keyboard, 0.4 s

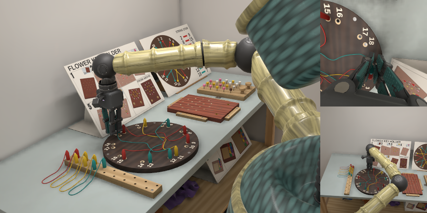R -204 560 1161, 1 100 0, -70 1 71, 11. Camera 618, -3 39 92, 100 6 0

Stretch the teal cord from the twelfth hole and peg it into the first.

> f17 x11
